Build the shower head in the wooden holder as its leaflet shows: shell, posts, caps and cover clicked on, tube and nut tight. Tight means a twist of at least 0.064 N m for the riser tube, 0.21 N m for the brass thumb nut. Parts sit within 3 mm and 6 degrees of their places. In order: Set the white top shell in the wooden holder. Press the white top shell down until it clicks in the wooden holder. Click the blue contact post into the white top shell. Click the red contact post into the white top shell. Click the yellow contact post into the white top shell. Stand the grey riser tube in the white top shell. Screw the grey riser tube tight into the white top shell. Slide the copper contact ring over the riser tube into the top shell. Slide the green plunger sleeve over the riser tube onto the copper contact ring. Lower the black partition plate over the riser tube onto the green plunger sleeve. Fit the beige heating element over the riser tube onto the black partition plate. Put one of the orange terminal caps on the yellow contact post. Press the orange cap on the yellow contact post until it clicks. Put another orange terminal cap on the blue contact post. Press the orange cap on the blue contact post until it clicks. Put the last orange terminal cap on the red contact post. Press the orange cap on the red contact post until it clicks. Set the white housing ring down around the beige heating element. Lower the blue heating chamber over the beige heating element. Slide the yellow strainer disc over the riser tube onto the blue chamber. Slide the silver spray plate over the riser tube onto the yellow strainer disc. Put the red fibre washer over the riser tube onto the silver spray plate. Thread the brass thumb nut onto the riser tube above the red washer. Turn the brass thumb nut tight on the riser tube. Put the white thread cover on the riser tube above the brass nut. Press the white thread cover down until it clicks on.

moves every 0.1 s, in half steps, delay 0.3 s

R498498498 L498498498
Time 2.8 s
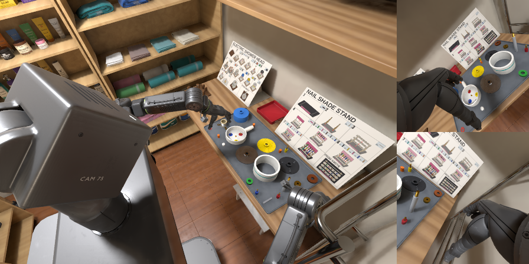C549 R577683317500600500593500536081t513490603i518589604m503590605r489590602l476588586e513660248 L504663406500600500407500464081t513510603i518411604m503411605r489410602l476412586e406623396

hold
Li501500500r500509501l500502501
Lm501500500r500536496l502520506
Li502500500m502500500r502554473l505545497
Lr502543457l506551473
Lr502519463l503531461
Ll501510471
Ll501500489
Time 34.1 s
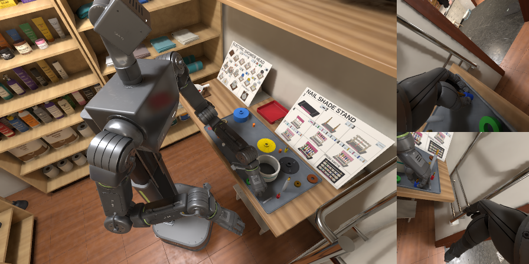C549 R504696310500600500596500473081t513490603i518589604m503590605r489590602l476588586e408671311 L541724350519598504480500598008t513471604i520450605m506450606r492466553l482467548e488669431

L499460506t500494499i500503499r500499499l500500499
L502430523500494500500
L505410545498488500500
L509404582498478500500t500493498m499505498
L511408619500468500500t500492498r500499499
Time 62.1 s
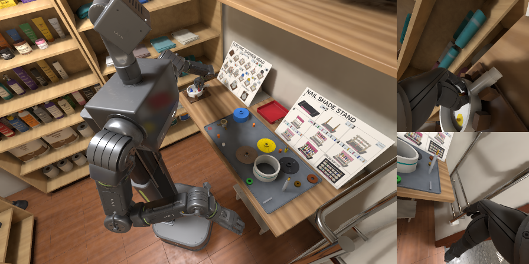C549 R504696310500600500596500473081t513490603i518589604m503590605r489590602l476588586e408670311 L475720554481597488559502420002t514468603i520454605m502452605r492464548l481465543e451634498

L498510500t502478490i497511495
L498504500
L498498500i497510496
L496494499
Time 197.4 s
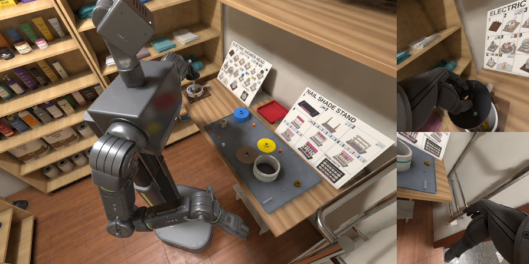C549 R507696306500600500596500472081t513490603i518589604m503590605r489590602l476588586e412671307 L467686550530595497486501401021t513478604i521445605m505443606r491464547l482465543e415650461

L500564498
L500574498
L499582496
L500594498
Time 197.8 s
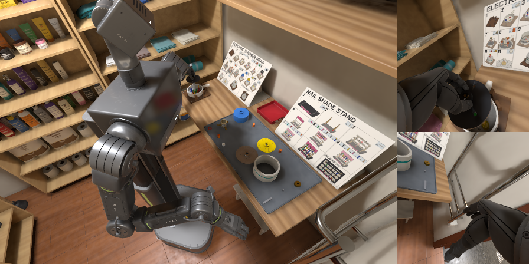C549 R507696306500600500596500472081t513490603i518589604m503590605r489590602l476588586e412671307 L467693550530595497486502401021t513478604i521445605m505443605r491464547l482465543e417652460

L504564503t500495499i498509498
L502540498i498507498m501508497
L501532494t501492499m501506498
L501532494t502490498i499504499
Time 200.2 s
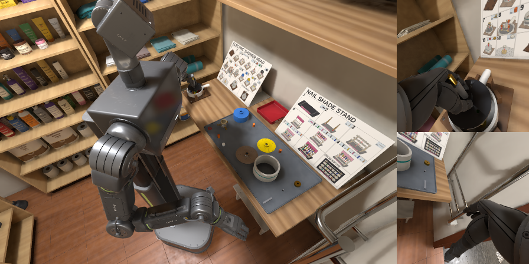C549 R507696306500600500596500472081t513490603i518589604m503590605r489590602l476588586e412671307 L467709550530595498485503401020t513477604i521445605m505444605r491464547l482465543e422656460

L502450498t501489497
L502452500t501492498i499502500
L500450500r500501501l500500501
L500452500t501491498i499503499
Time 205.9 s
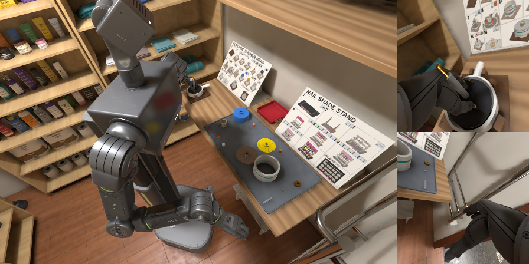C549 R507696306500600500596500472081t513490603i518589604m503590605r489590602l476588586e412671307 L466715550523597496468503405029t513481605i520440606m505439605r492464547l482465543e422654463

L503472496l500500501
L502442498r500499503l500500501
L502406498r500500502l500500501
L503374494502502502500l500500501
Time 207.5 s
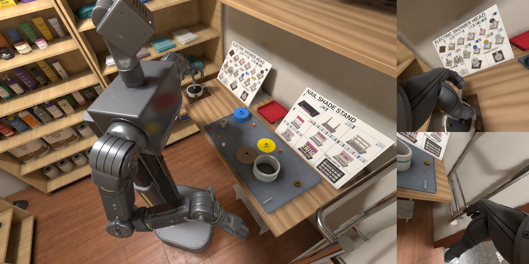C549 R507696306500600500596500472081t513490603i518589604m503590605r489590602l476588586e412671307 L478683527517598485425503434050t513492605i520429605m505429605r492466555l482467550e410645459

L551520407496562499500e509496520
L552522405498562500500
L552526405498564500500
L552528405498564500500
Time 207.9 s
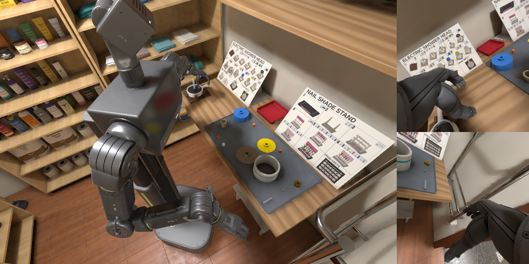C549 R507696306500600500596500472081t513490603i518589604m503590605r489590602l476588586e412671307 L487685510509597479405502469050t513492605i520429605m505429605r492466555l482467550e411645461

L552530405498564502500
L552532405498564502500
L551536407498562502500e544504542
L552540405498562502500e548494552
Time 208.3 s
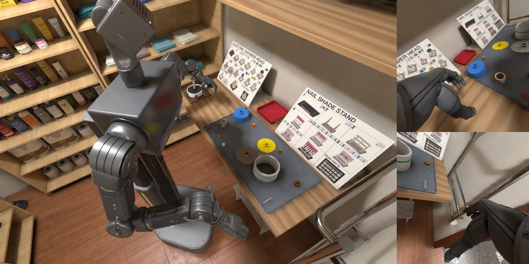C549 R507696306500600500596500472081t513490603i518589604m503590605r489590602l476588586e412671307 L496690494500597476400501505050t513492605i520429605m505429605r492466555l482467550e414646465

L550546405498562502500e557490560
L547554410498560500500e565500549
L542560418498554500500
L533558434500544500500
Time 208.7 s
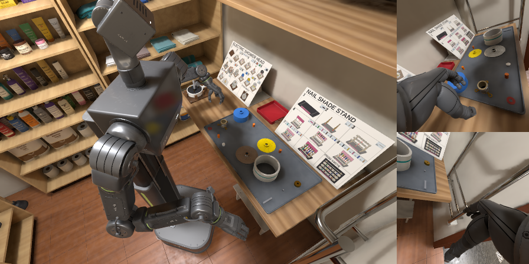C549 R507696306500600500596500472081t513490603i518589604m503590605r489590602l476588586e412671307 L503695481491597477406500535050t513492605i520429605m505429605r492466555l482467550e420647470

L521552455500530500500
L512538474500516500500
hold
L501508494500502500500
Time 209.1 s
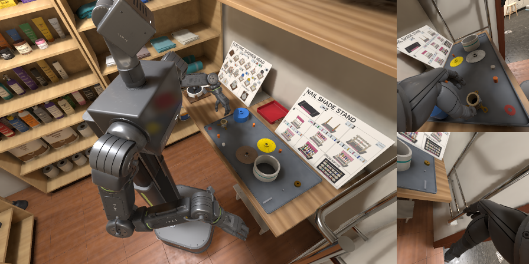C549 R507696306500600500596500472081t513490603i518589604m503590605r489590602l476588586e412670307 L510705467484597480422500563050t513492605i520429605m505429605r492466555l482467550e431648477

hold
hold
hold
hold
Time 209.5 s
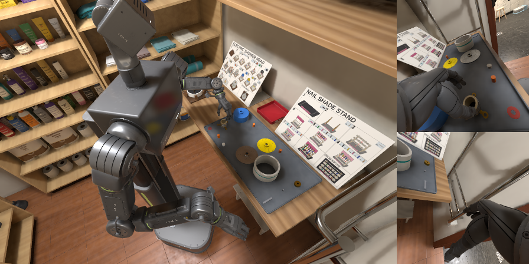C549 R507696306500600500596500472081t513490603i518589604m503590605r489590602l476588586e412670307 L512710464482597481427500568050t513492605i520429605m505429605r492466555l482467550e434650477

hold
L502516502
L504534503
L504548503
L504550503
L500544500
L500532500
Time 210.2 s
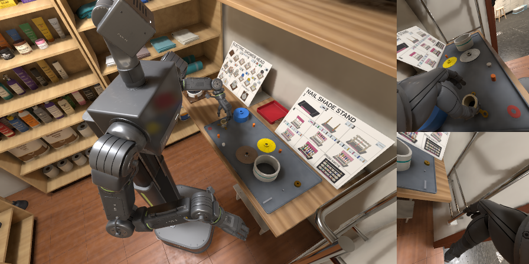C549 R507696306500600500596500472081t513490603i518589604m503590605r489590602l476588586e412670307 L512714464482597481427500569050t513492605i520429605m505429605r492466555l482467550e436652476

L498518500
hold
hold
Lt500497500i500504500m500503500
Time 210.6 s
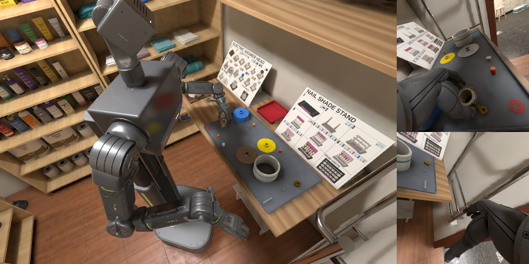C549 R507696306500600500596500472081t513490603i518589604m503590605r489590602l476588586e412670307 L513720465482596481427500569050t513492605i520429605m505429605r492466555l482467550e438653475

L500500498t500495500i500506500m500505500
Lm500505500
Lt500496500i500505500m500505500
Lt500496500i500505500m500505500
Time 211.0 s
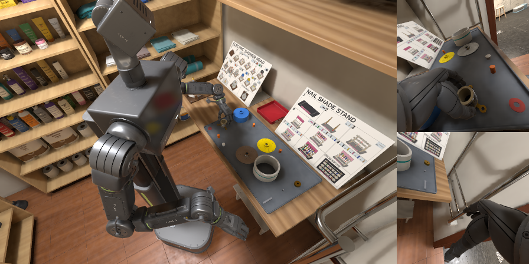C549 R507696306500600500596500472081t513490603i518589604m503590605r489590602l476588586e412670307 L513721465482597481427500569049t513491605i520430605m505430605r492466555l482467550e438654474

Lt499496500m500505500
Lt499496500i500504500m500505500
Lt500499500i500500501m500501500
Lt501494499i499502500m500502499r500500499l500500499
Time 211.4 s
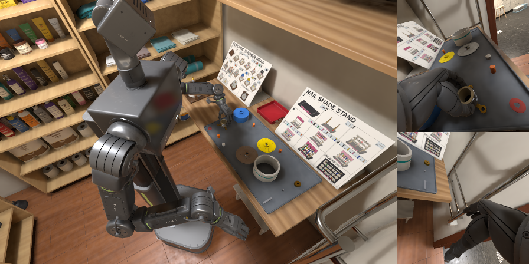C549 R507696306500600500596500472081t513490603i518589604m503590605r489590602l476588586e412670307 L513721465482597481427500569037t513486605i520437605m505436605r492466555l482467550e438654474

Lt501492499m500503499r500500497l500500498
Lt501491499i499504499m500505499
Ll500500498
Lt500492499i500504499r500500498l500500498
Lr500500498
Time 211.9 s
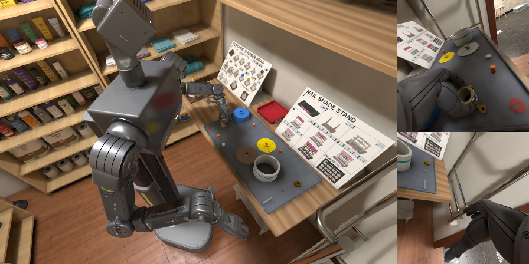C549 R507696306500600500596500472081t513490603i518589604m503590605r489590602l476588586e412670307 L513721465482597481427500569034t513485605i520438605m505438605r492466554l482467549e438654474

Lr500500498l501500498
hold
Lr500499498l500500498
L498490500
L498474502
L492452509500494500500
L486428522500486500500r500499499l500499499
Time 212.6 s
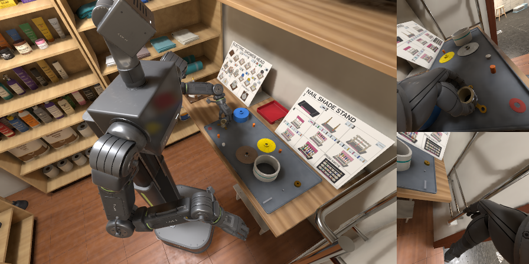C549 R507696306500600500596500472081t513490603i518589604m503590605r489590602l476588586e412670307 L513721465482597481427500568034t513485605i520439605m505438605r492466550l483467545e438654474

L473410544500474500500
L461398569500462500500
L449398589500450500500
L441402600500442500500
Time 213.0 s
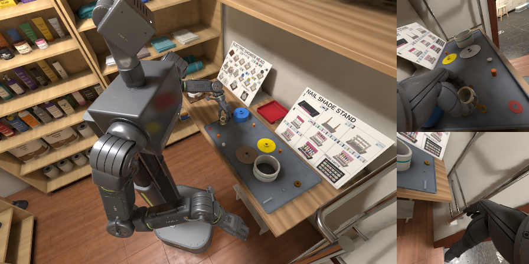C549 R507696306500600500596500472081t513490603i518589604m503590605r489590602l476588586e412670307 L512715466483597481425500566034t513485605i520439605m505438606r492465549l482467544e435651476

L438412606500440500500
L438420608500438500500
L438430608500438500500
L438436608500438500500
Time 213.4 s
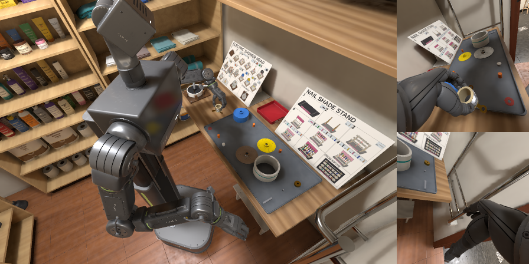C549 R507696306500600500596500472081t513490603i518589604m503590605r489590602l476588586e412670307 L504696482490597477409500541034t513485605i520439605m505438606r492465548l482466544e420642474

L438442608500438500500e470496473
L438446608500436500500e478502474
L438454608500436500500e483500481
L438460608500436500500
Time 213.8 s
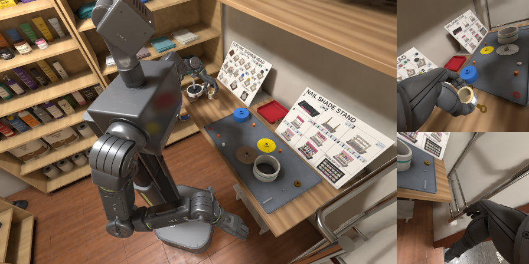C549 R507696306500600500596500472081t513490603i518589604m503590605r489590602l476588586e412671307 L494685500499597474400500506034t513485605i520439605m505438606r492465548l482466544e412637471

L440466608500438500500e495498495
L438472608500438500500e505508497
L438482606500436502500e508510499
L438494606502436502500e516518503
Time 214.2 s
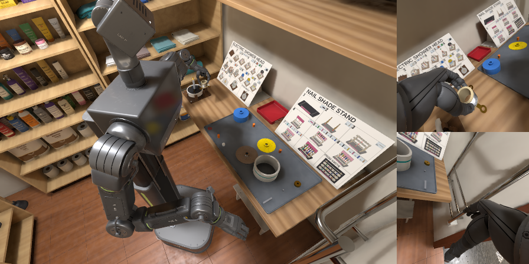C549 R507696306500600500596500472081t513490603i518589604m503590605r489590602l476588586e412671307 L485678516507597475403500475034t513485605i520439605m505438606r492465548l482466544e410637468

L441516604502438502500e526526504
L443544602502440500500
L452580583502450500500
L467614555502464500500
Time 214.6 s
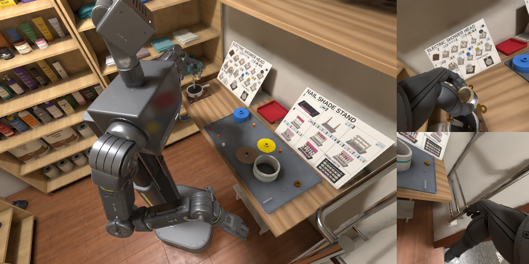C549 R507696306500600500596500472081t513490603i518589604m503590605r489590602l476588586e412671307 L475674534515596478418500442034t513485605i520439605m505438606r492465548l482466544e411638469

L483624528
L494612509
L498586500
L501560496
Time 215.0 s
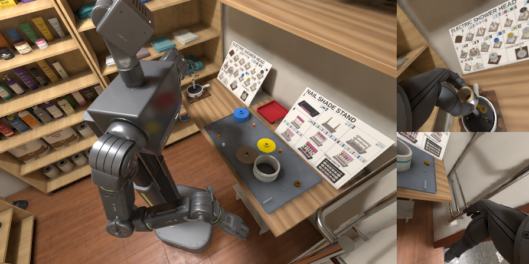C549 R507696306500600500596500472081t513490603i518589604m503590605r489590602l476588586e412671307 L467685549521596483439500421034t513485605i520439605m505438606r492465548l482466544e417644470

L501534496t502492499
hold
hold
R500500498
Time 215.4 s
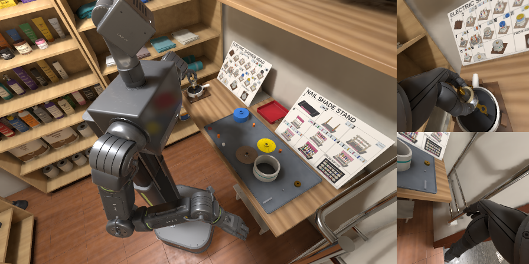C549 R507696306500600500596500472081t513490603i518589604m503590605r489590602l476588586e412671307 L467702550522596485442500419034t513485605i520439605m505438606r492465548l482466544e422649469

hold
Lt499491499
hold
hold
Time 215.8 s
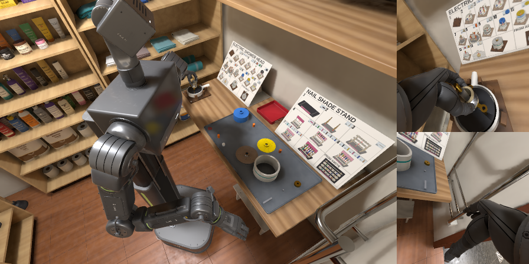C549 R507696306500600500596500472081t513490603i518589604m503590605r489590602l476588586e412671307 L467703550521597485442500419034t514485605i520439605m505439605r492465548l482466544e423650469

L498502498503502505500
L498506498505504507500
L498512498505504507500
L500516498
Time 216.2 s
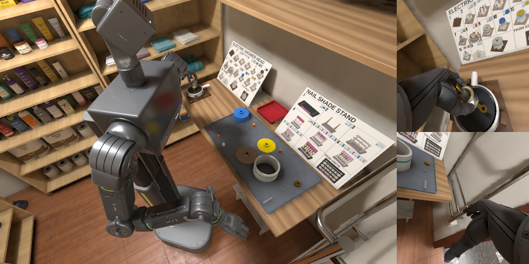C549 R507696306500600500596500472081t513490603i518589604m503590605r489590602l476588586e412671307 L467703550521597485441500419034t513485605i520439605m505438606r492465548l482466544e423650469

L500520498
L500522498
L500522498
L500520498
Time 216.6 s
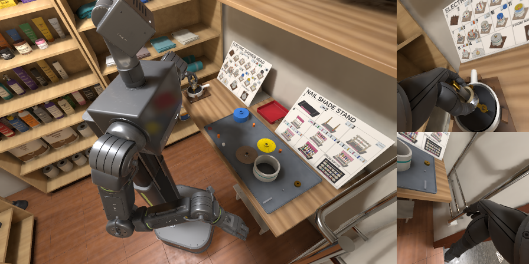C549 R507696306500600500596500472081t513490603i518589604m503590605r489590602l476588586e412671307 L466706550518598487440500420033t513485605i520439605m505438606r492465548l482466544e423650469

L500514498
hold
hold
hold
